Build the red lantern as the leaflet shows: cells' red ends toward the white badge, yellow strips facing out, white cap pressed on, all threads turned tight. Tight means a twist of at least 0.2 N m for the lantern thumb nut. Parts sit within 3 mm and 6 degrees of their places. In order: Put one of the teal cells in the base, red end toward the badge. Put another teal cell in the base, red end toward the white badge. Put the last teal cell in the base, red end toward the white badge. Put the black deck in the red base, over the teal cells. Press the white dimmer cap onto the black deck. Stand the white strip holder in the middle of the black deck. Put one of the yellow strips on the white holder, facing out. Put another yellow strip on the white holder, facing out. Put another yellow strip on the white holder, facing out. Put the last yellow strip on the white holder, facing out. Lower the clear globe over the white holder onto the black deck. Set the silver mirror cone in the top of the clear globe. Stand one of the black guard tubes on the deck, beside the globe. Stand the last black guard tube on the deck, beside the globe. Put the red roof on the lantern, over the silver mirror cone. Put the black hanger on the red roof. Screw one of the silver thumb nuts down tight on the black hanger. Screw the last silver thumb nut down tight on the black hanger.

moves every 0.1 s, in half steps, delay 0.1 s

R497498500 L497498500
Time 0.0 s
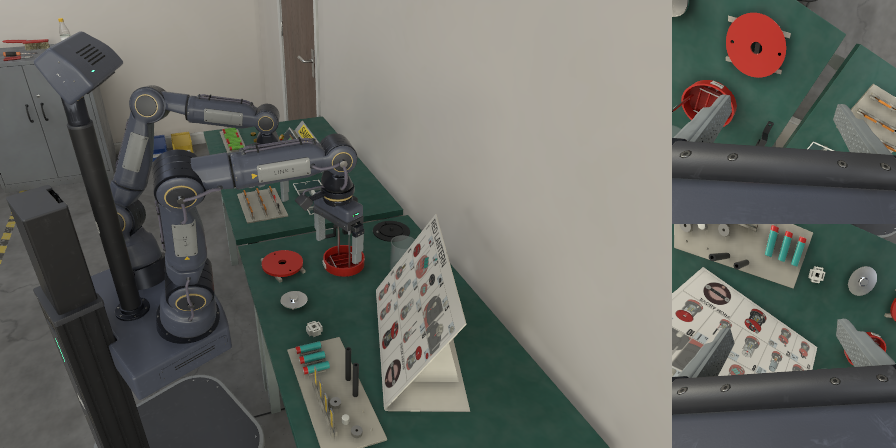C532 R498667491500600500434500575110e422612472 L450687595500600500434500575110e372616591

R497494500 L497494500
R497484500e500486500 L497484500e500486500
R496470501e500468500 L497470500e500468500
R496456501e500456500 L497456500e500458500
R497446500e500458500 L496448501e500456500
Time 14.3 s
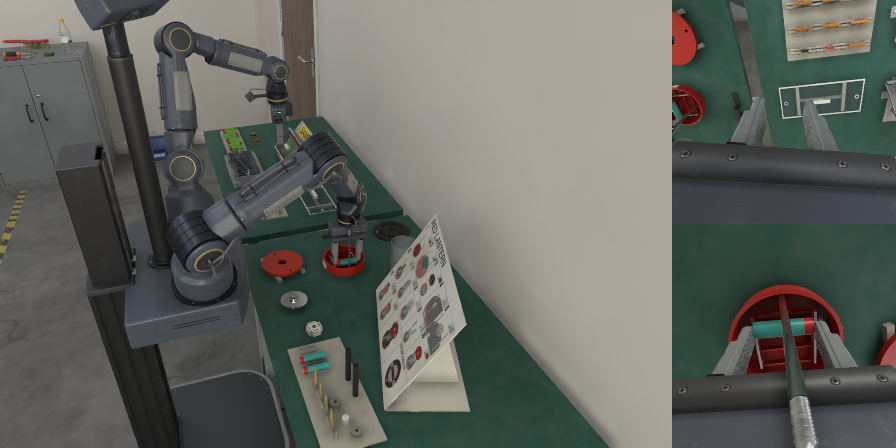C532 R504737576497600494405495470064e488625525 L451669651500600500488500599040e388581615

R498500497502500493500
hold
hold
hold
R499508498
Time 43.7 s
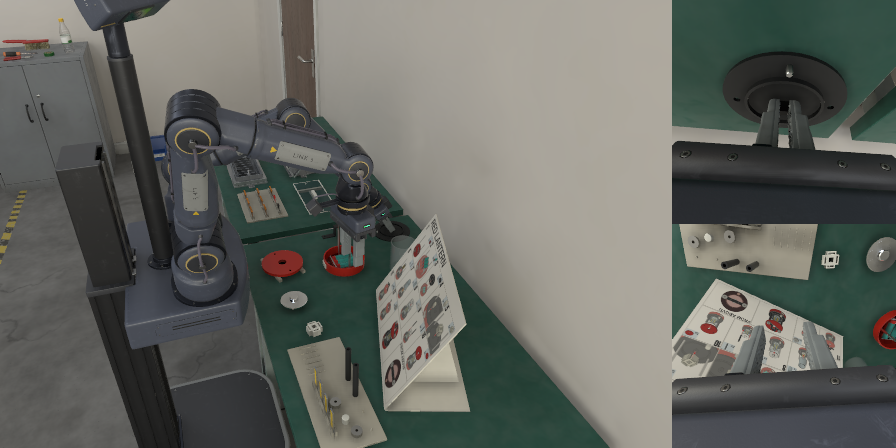C532 R506669485500600500451500587040e435581465 L544741628548586515468501595009e466632606

L476404465
L456398443
L443402425
L435412416
L433418410
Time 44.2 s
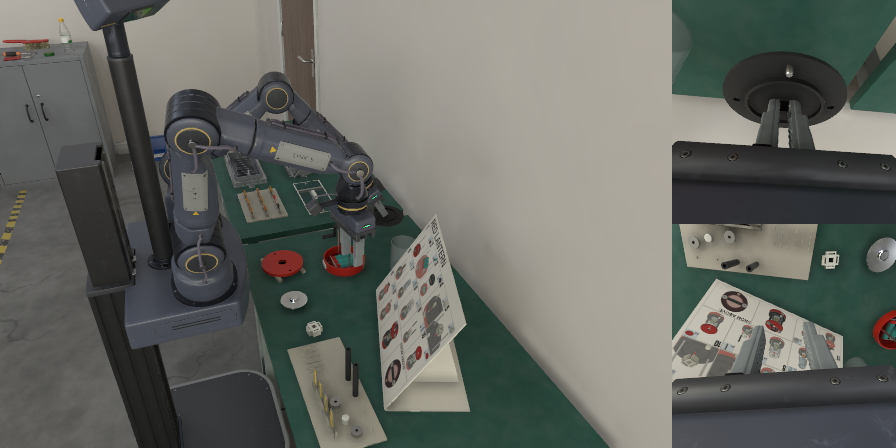C532 R506669485500600500451500587040e435581465 L534717614548586515469501595009e456610596

L431420407
L432426408
L435436416
L450466438
L468492459
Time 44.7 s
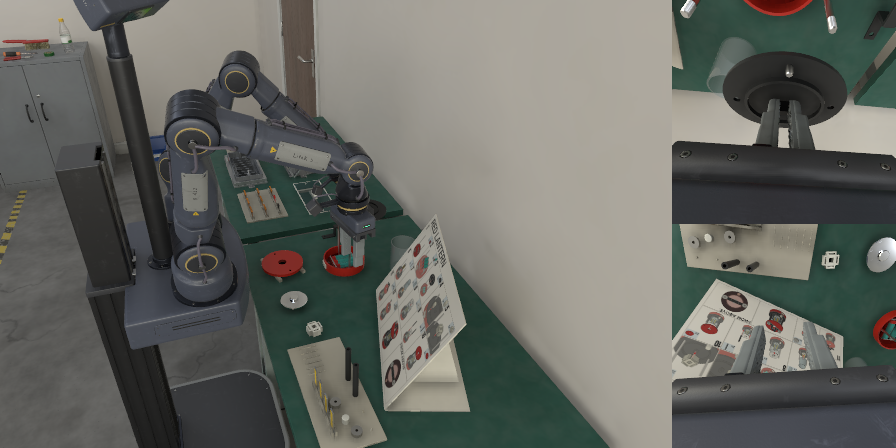C532 R505669485500600500451500587040e435581465 L517698589548586515469501595009e435590573

L484502479
L494500495
hold
hold
L474498490499500498500
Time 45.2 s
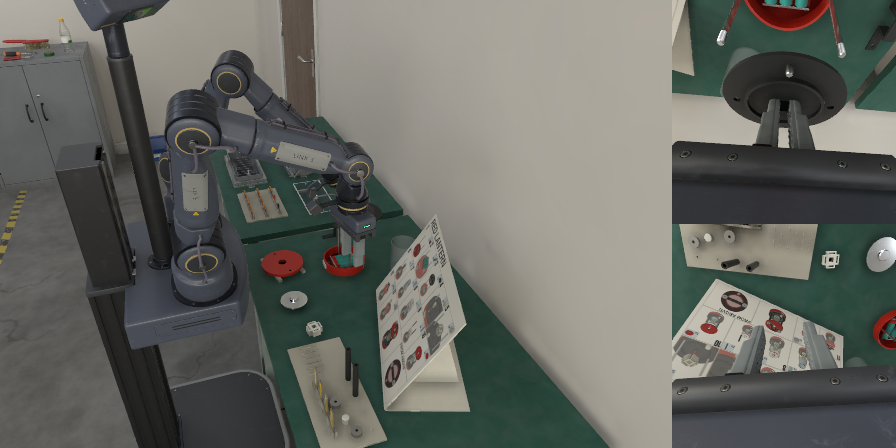C532 R506669485500600500451500587040e435581465 L515698587548586516468500595009e434590571

L451498479
L443496475
L451500479
L465504487
L481506495
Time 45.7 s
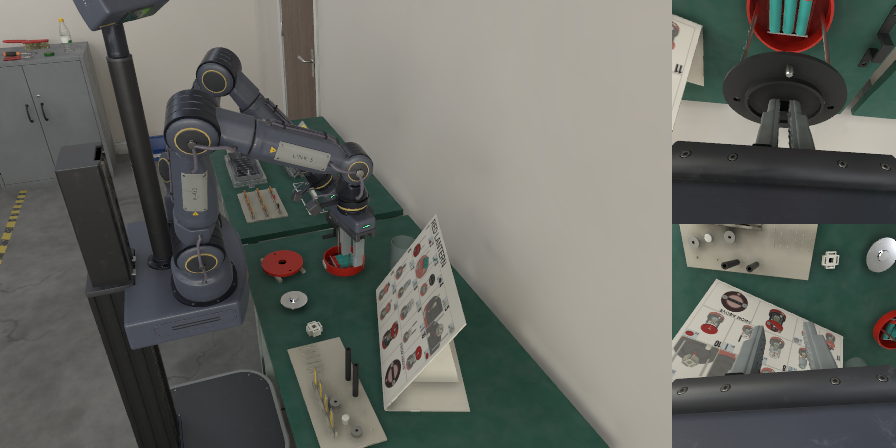C532 R506669485500600500451500587040e435581465 L504698582549586515469501595009e427587566

L492508499
L494508499
L497510500
L498510501
L498508501
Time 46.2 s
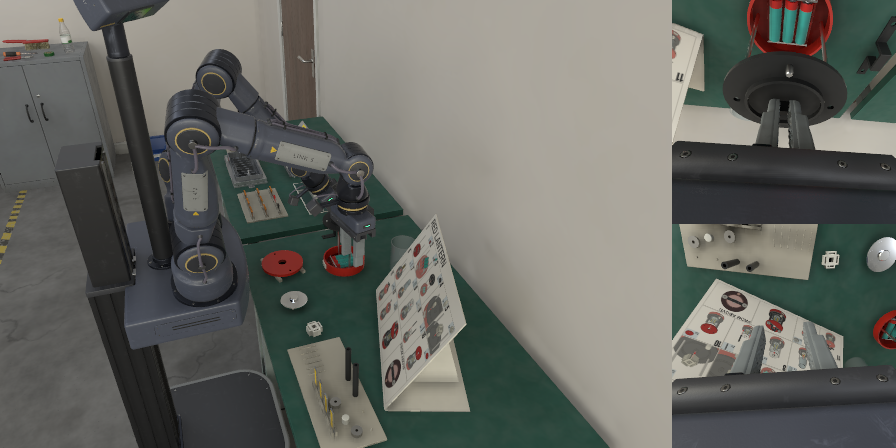C532 R506669485500600500451500587040e435581465 L503701581548586515468501595009e427588564

L497508502
hold
hold
hold
L497504500
L497512500
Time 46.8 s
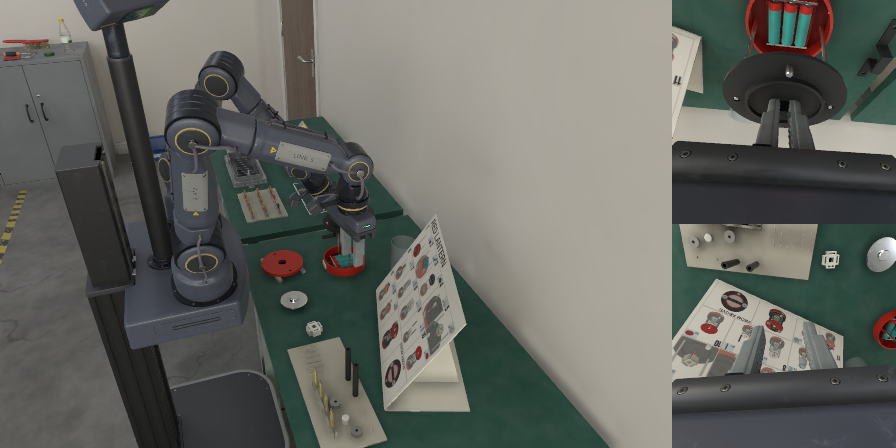C532 R506669485500600500451500587040e435581465 L503703581548586515468501595009e428589563

L497516500
L497514500
L497508500
hold
hold
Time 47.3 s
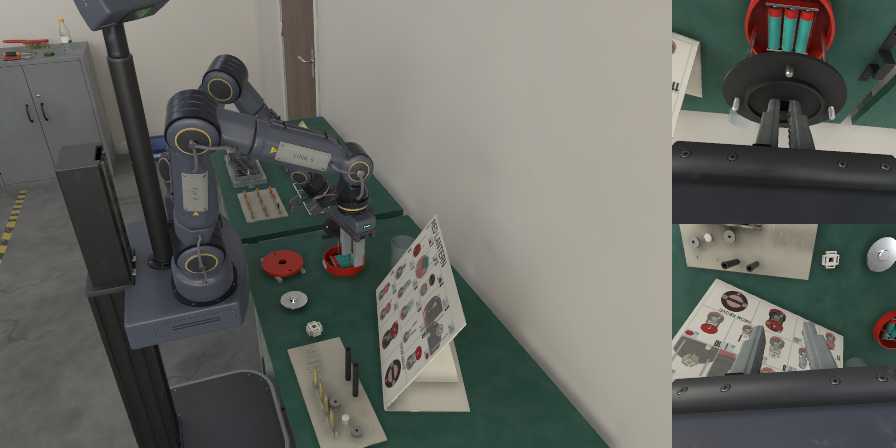C532 R506669485500600500451500587040e435581465 L503706581548586515468501595009e431591562

L497514502
L498532501
L498552501
L498564501
L498572501
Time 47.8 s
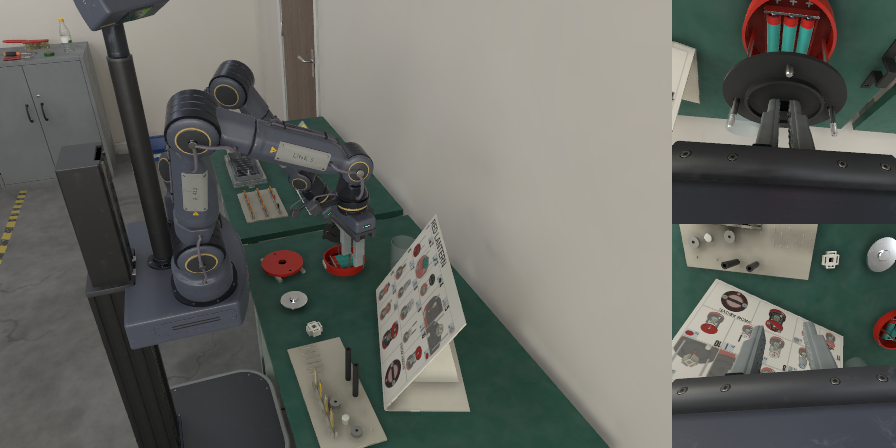C532 R506669485500600500451500587040e435581465 L503713581548586515468501595009e436595560

L497568500
L497564500
L498556501
L498538501
L498522501
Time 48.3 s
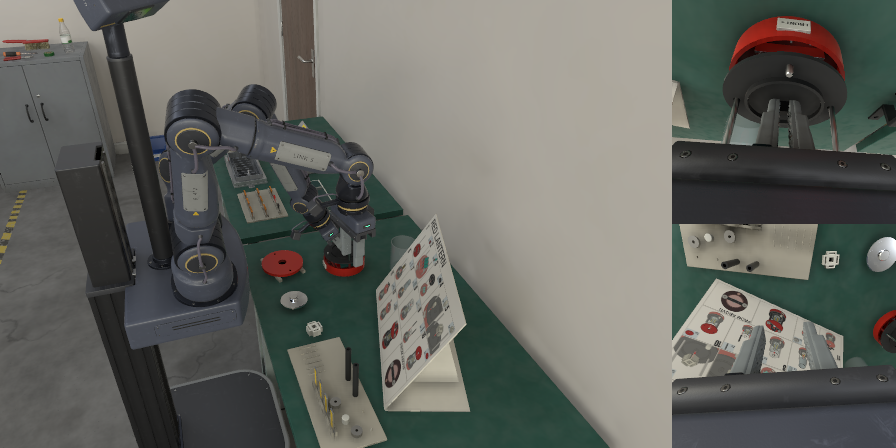C532 R506669485500600500451500587040e435581465 L503731581548586515468501595009e448608556

L498510501
hold
hold
L497500502500502500510
hold
hold
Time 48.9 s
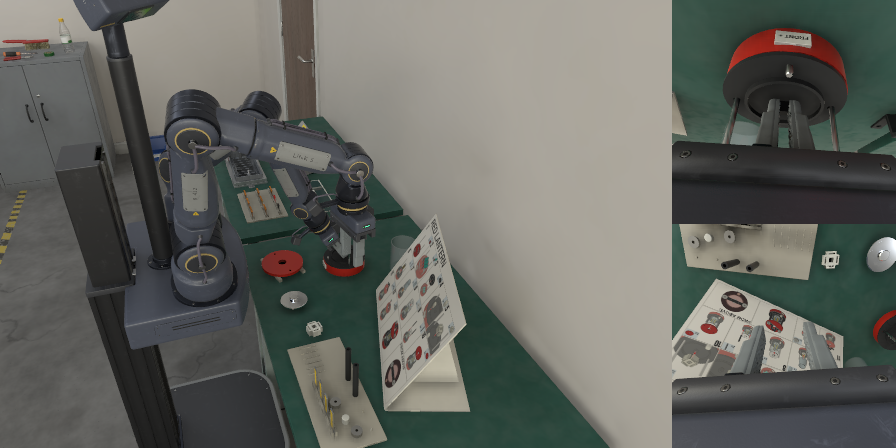C532 R506669485500600500451500587040e435581465 L503734581548586515469501595009e450611555

hold
R495510491500500500485 L496484501
R495532474 L493460500
R492556450499498498500 L471440502500500503521
R490578432499496498500 L432436504499502506500
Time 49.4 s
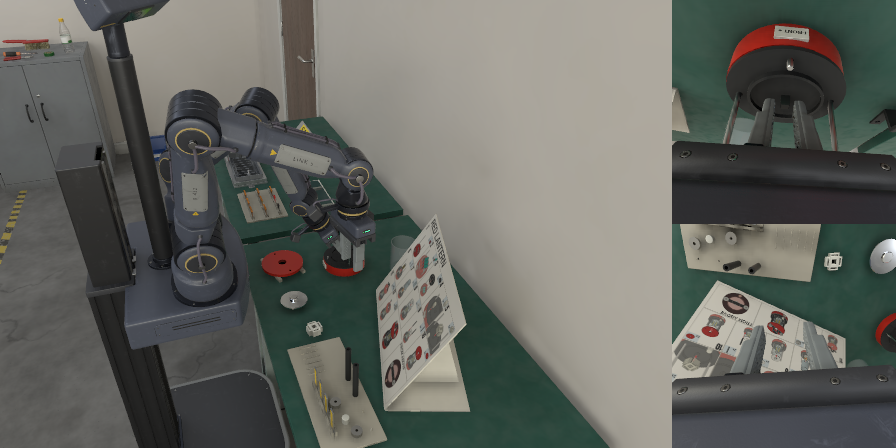C532 R505672482500600500451500587040e436581465 L502730581549586515469501595019e448607556

R491592419500496500500 L410436521499504511500
R490598415500496500500 L410436547498504514500
R490598415499496498500 L422436573496504518500
R489594417 L433436584497506520500
R488596416499496498500 L442434592497506520500
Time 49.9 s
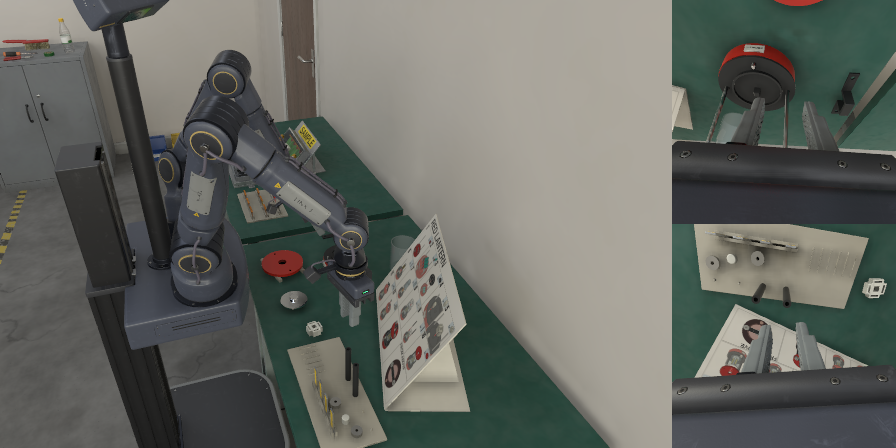C532 R504697461500600500448500585025e447584464 L483713589540591512472500596040e430588573

R490596415 L448434596497506520500
R492594420499498498500 L452434598497506520500
R492594428499496498500 L454434598499506518500
R493582442 L456432600499506518500
R496560465 L456432600496506518500
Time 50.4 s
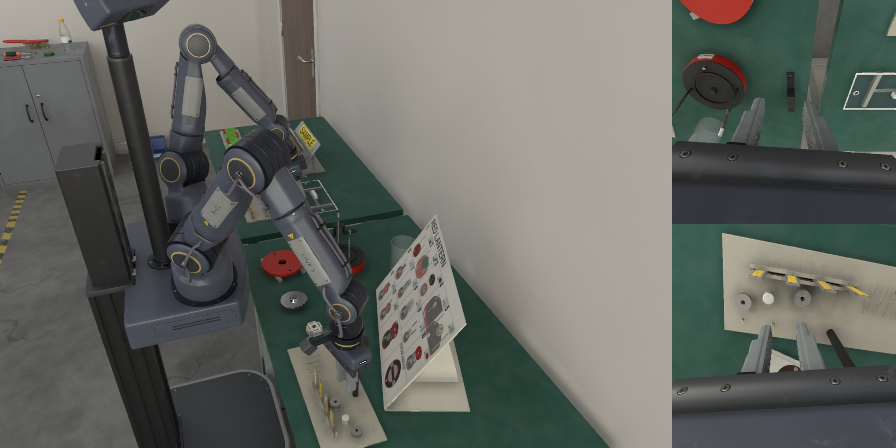C532 R502723439500600500445500584025e464597455 L469696613524597507479498598040e404579603

R497534487 L454432601496506518500
R499514498 L454432601496508518500
L457432599496508518500
L458436593496506518500
L464448575497504515500
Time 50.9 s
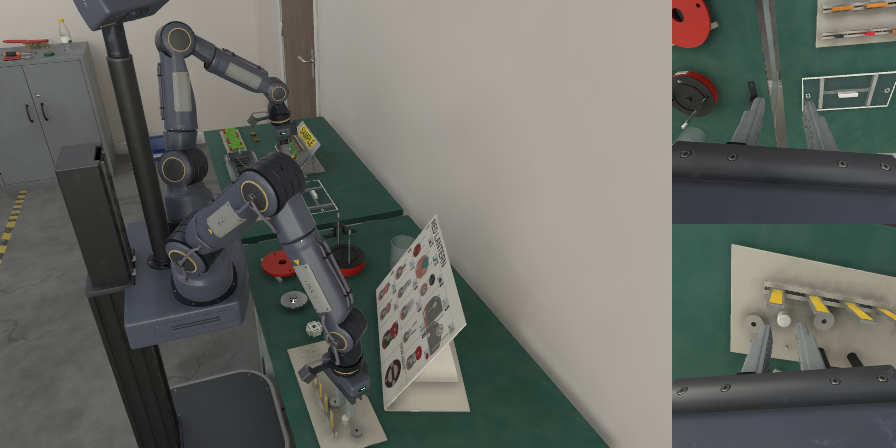C532 R501732435500600500445500584025e469604451 L457678639509600502486500599040e389580612

L474464555499502511500
L484480532500502507500
L493490513
hold
hold
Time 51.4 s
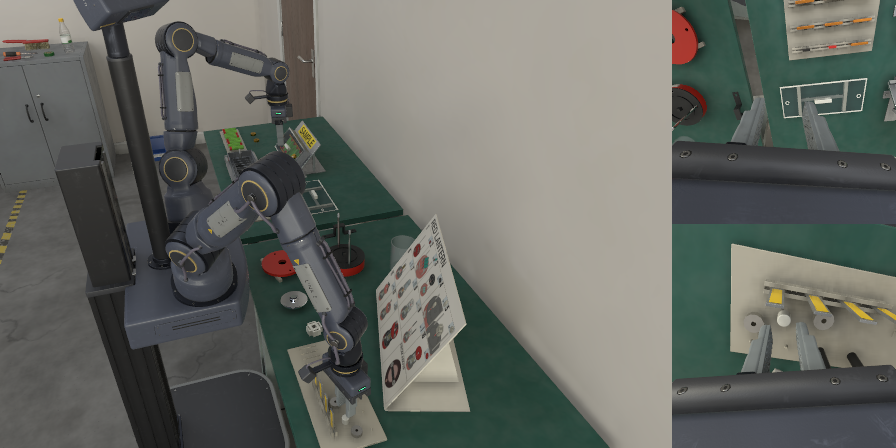C532 R501732435500600500445500584025e469604451 L451670651500600500489500599040e390580613

hold
R497522500
R497544500
R497546500
R499530498
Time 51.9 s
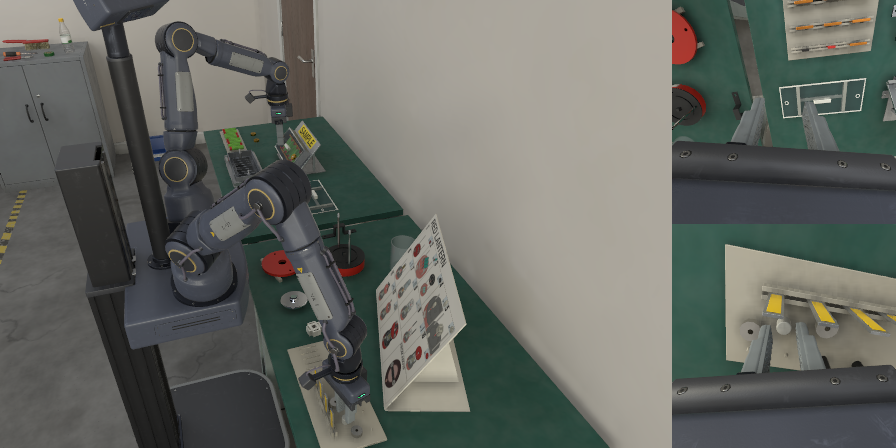C532 R501738435500600500445500584025e472607450 L451670651500600500488500599040e390580613

R497514500500500500500
hold
hold
R500498500500500500475
hold
hold
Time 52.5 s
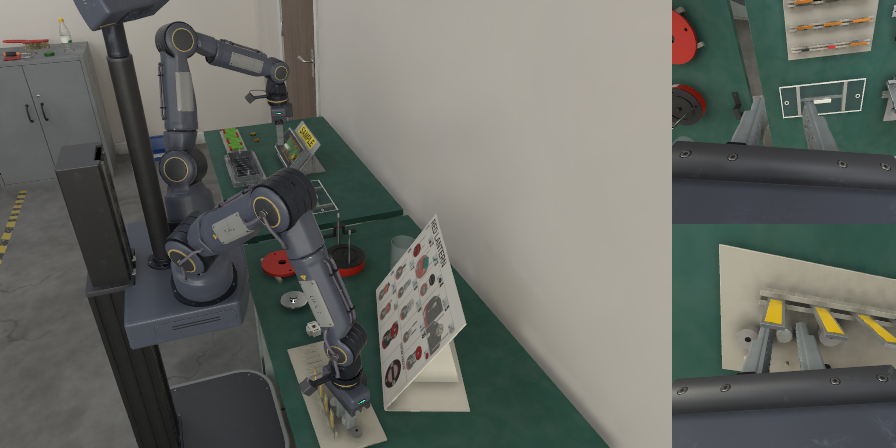C532 R501741434500600500445500584025e474610449 L451670651500600500488500599040e390580613

hold
hold
hold
hold
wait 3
R495470506
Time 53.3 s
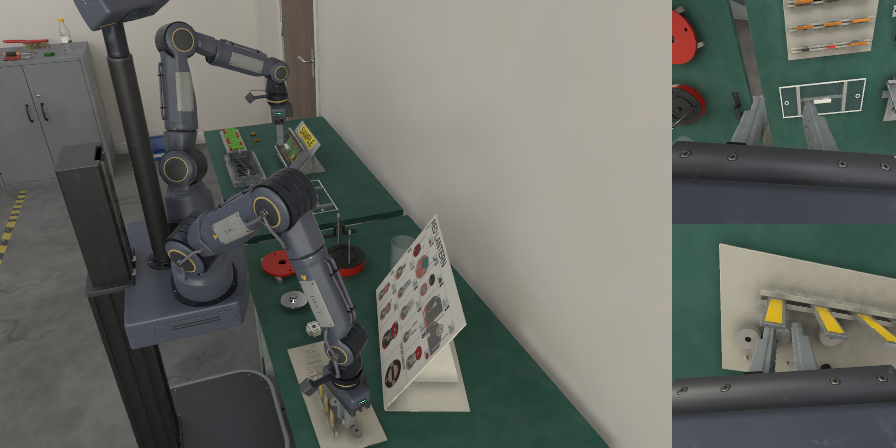C532 R501741434500600500445500584016e474610449 L451670651500600500488500599040e390580613

R491444522
R481436557500504500500
R472446595500506500500
R466464617500506500500
R464480624500506500500 L498500501
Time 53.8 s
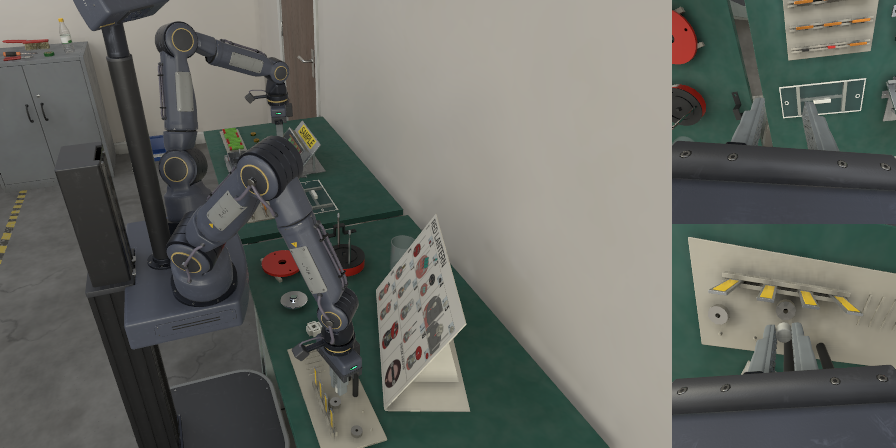C532 R497728449500600500447501585016e468599457 L451670651500600500488500599040e390580613

R462490628501506502500
R463494629501508502500
R468498628500508500500
R472498630500506500500
R478496633500506500500
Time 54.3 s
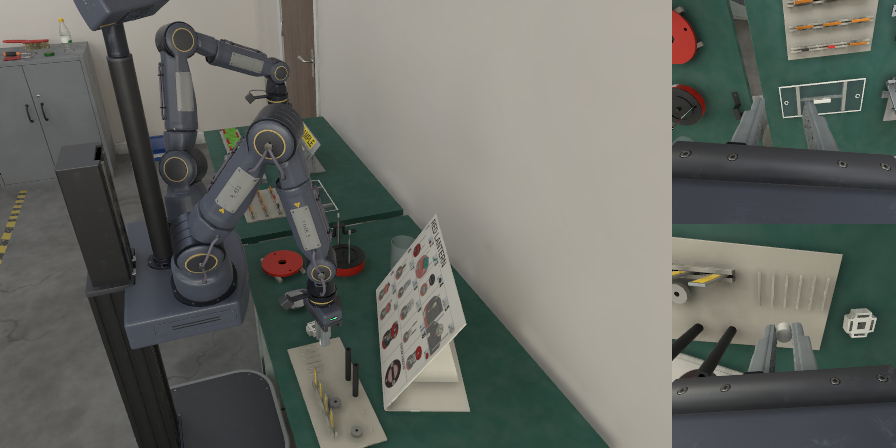C532 R487727486500600499454501589016e469592485 L452670651500600500488500599040e390580613

R482496635502506499500
R487496634503508500500
R491498633503508500500
R499498630501506502500
R504496630501506502500
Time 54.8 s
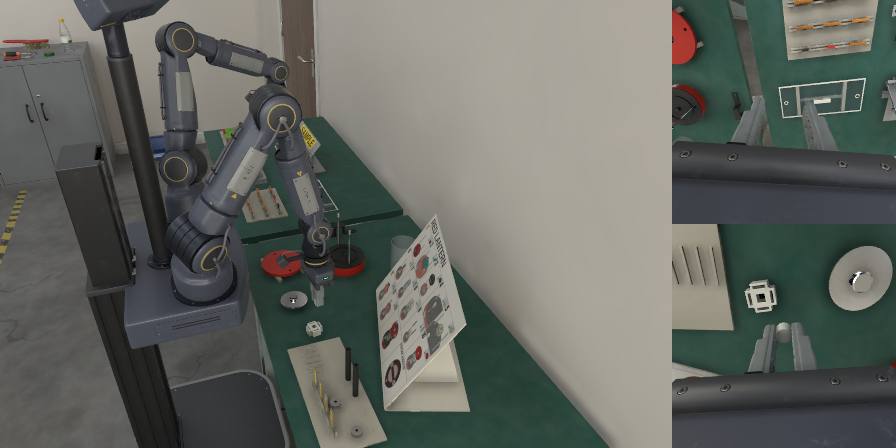C532 R484726519500600499459501591016e466592508 L451670651500600500488500599040e390580613

R508496632502506499500
R512498634502506499500
R516500632502506499500
R517500631503508500500
R517506623503508500500
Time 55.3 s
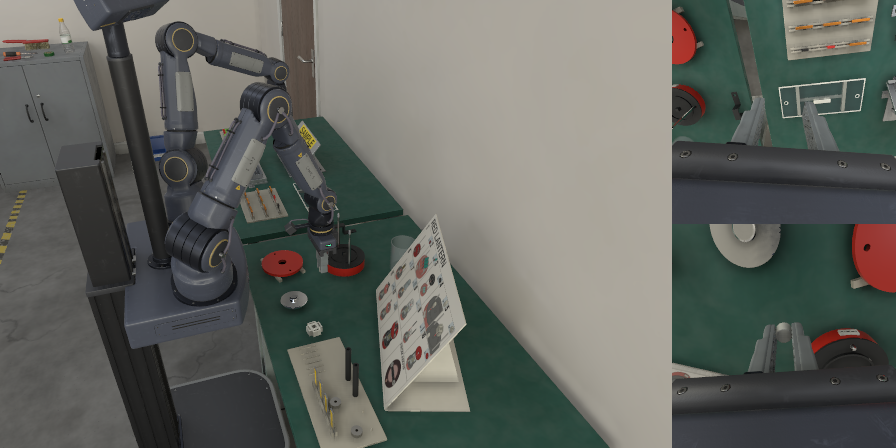C532 R487726558500600499466500594016e457599535 L451670651500600500488500599040e390580613

R515512612500506500500
R510518578
R506520544502502499500
R503514518
hold
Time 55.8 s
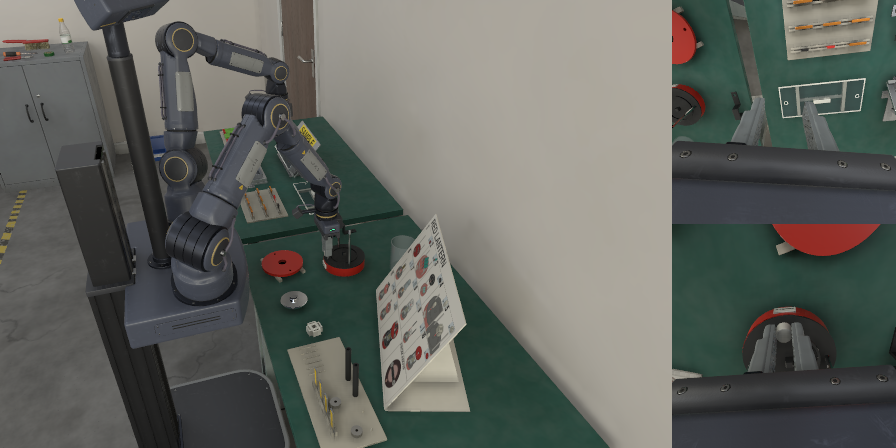C532 R490730577500600499469501595016e456607545 L451670651500600500488500599040e390580613

hold
hold
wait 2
R501498494
hold
hold
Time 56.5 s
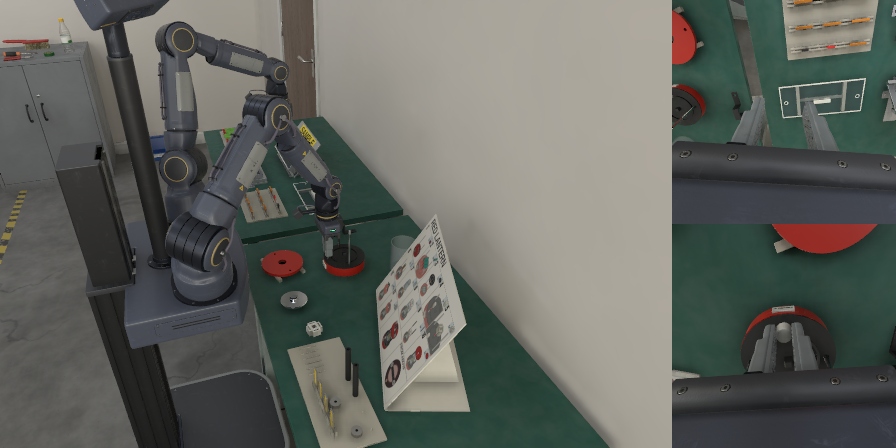C532 R490730576500600500469500595016e456608546 L451670651500600500488500599040e390580613

hold
R499504498501500502500
R497508500501498502500
R497510500
R499508498
R499504498
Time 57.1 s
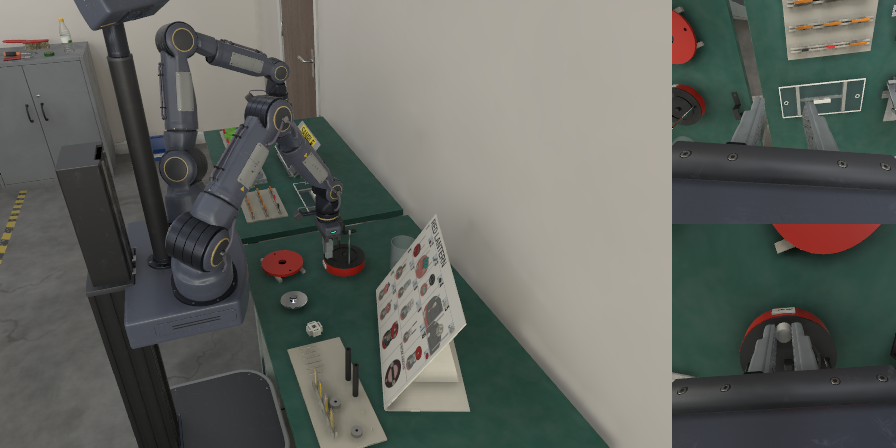C532 R490732576499600500468500595016e457609546 L451670651500600500488500599040e390580613

hold
hold
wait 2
R499504498
R499510498
R499512498
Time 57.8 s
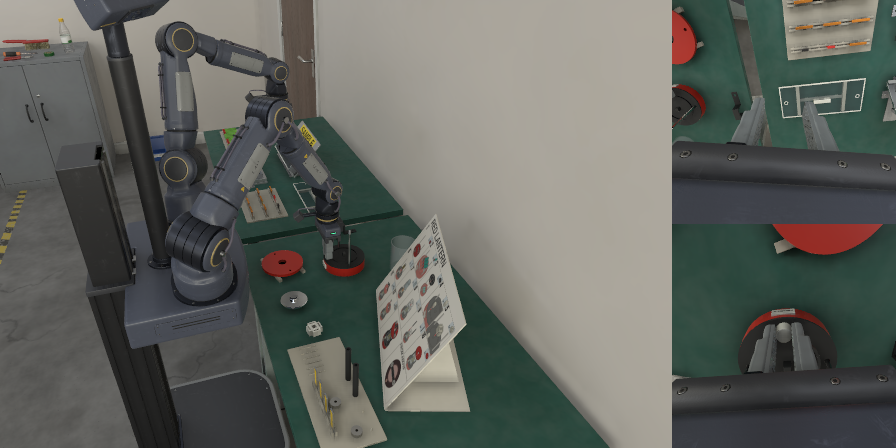C532 R490733576499600500468500595016e458609546 L451670651500600500488500599040e390580613

R500510497
R500512497
R499508498
R499504498
R499500498
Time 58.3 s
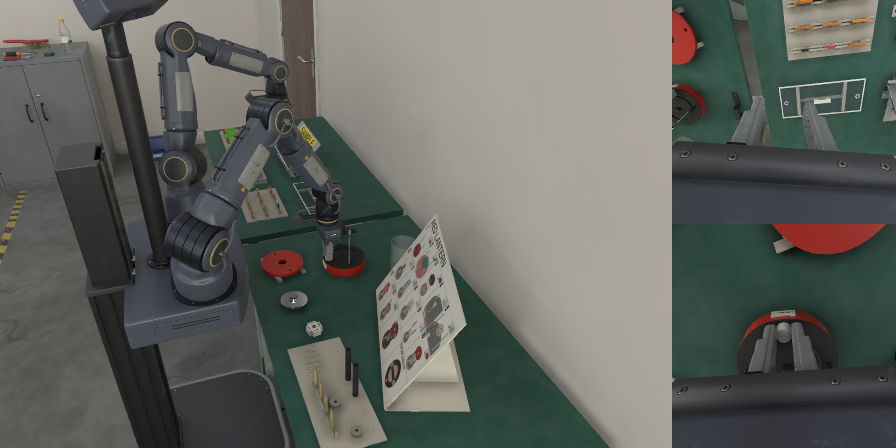C532 R490734576499600500468500595016e458610547 L451670651500600500488500599040e390580613

R499496498
R498492497
R498492497
hold
hold
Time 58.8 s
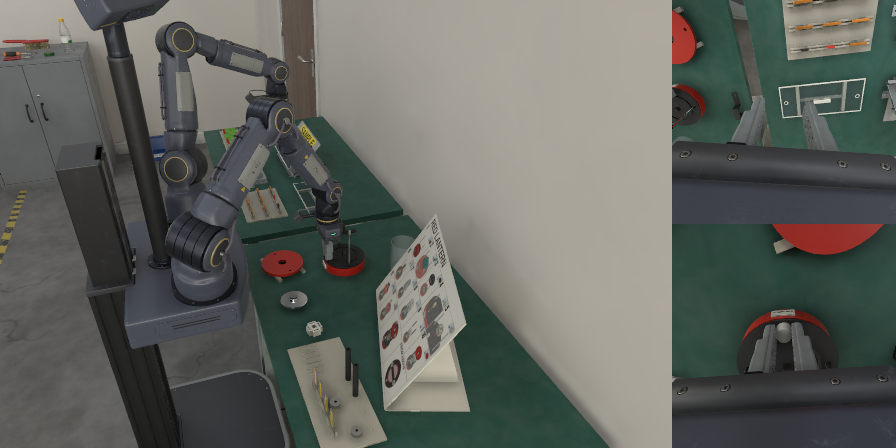C532 R490733577499600500468500595016e458610546 L451670651500600500488500599040e390580613

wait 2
R500500497
R499504496500500500510e499506506
R499504496500500500509e499506506
Re500502503
hold
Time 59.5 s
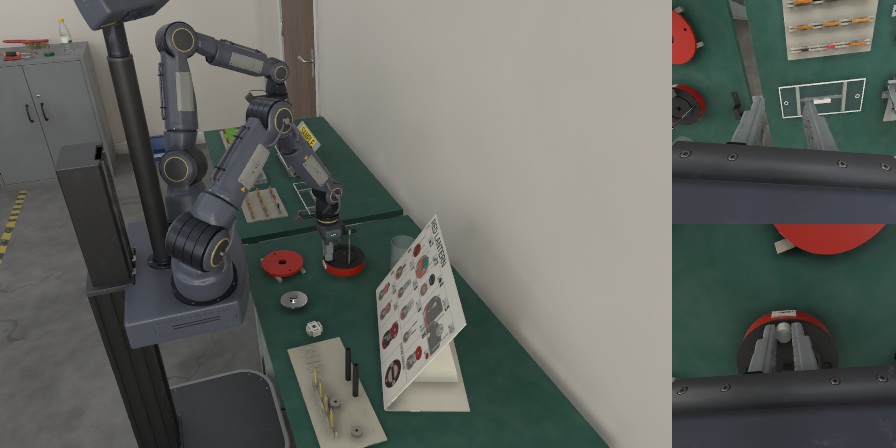C532 R490734576499600500468500595021e458610547 L451670651500600500488500599040e390580613

R498494497
R498474494
R498452481502498499522
R492454440503496498500
R486474397502494496500
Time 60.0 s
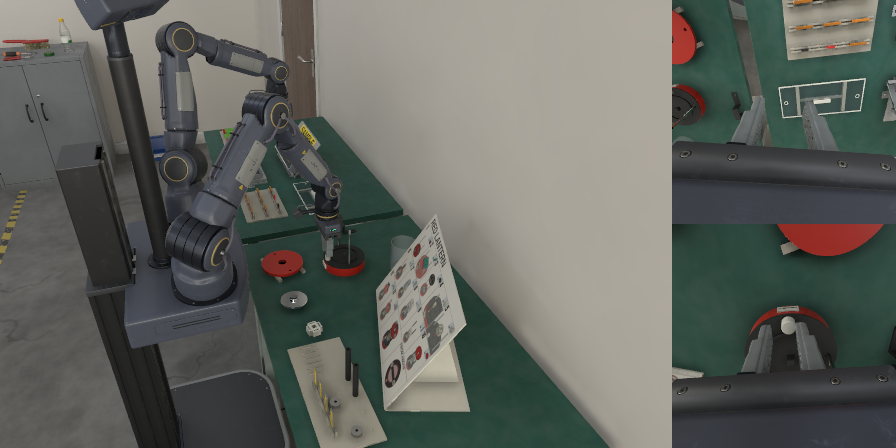C532 R490727574500600501467499594025e456606544 L451670651500600500488500599040e390580613

R485490375502494493500
R484498371502494493500
R484504374502492493500
R485506373502492493500
R485508373502494493500
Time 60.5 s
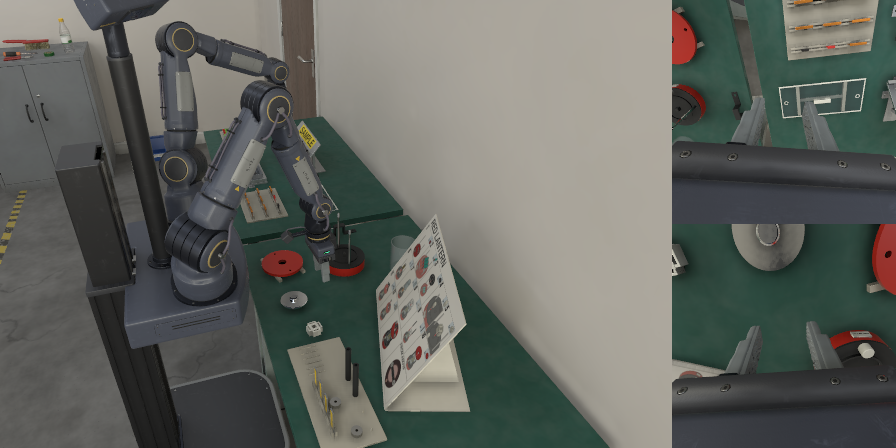C532 R486726541505600504461499592047e459595526 L451670651500600500488500599040e390580613

R483510377502494493500
R483516382501492492500
R486520393500494493500
R490524425500496497500
R493524455500498497500
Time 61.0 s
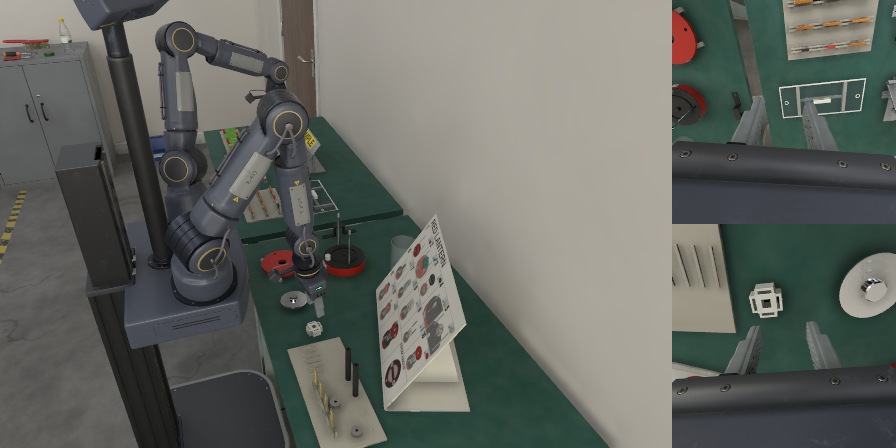C532 R483730510511599506456500590047e470593505 L451670651500600500488500599040e390580613

R495516481
R498504494
hold
hold
hold
hold
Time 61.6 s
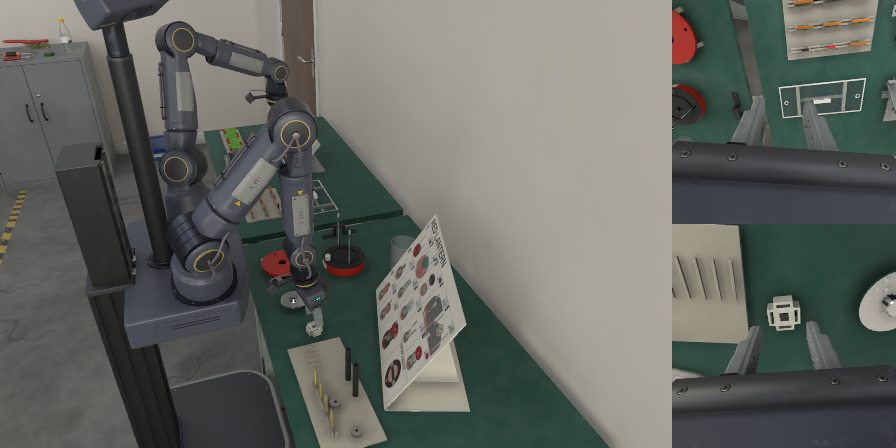C532 R482733507512599506455500589047e475597501 L451670651500600500488500599040e390580613

hold
R498500501
hold
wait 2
R499522498
R497544500
